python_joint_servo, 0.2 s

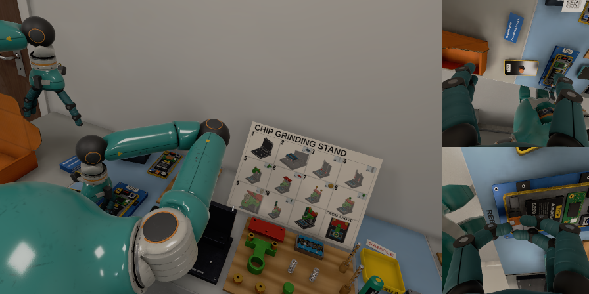R joints 127 38 -77 132 -82 84 -43, 281 8 39, 0 0 -100, 97 -25 0, 6, tips 0 -14 130, 12 15 131, -12 4 129. L joints 153 81 -91 109 -57 100 -30, 436 213 242, 0 0 -100, 0 -100 0, 126, tips 0 75 145, 12 -74 147, -12 -74 147. Torso joints 342. Base. Camera -237 -314 687, 84 4 -54, 14 -98 16
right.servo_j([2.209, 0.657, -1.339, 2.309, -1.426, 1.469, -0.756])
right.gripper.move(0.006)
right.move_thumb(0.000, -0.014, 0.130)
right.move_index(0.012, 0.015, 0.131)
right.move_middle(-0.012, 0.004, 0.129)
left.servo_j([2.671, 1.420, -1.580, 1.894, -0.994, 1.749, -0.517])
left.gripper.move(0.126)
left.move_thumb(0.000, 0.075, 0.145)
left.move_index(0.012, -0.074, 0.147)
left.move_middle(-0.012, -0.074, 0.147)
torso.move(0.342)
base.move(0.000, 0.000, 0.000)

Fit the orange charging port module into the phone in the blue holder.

right.servo_j([2.203, 0.651, -1.348, 2.306, -1.438, 1.465, -0.721])
right.gripper.move(0.000)
right.move_thumb(0.000, -0.009, 0.128)
right.move_index(0.012, 0.007, 0.127)
